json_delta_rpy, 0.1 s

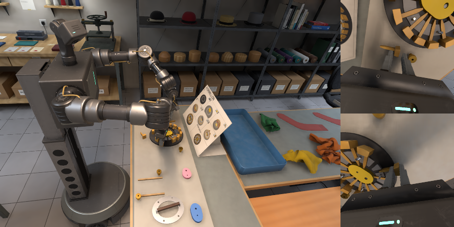R 498 -179 55, 0 -1 -100, -46 -89 1, 14. L 587 48 65, 0 0 -100, -99 -12 0, 24. Base. Camera 328 -964 904, 20 77 -61, 98 -20 7

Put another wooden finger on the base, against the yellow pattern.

{"right": {"position": {"x": 3.0, "y": 6.3, "z": -0.6}, "grip": 0.07}}
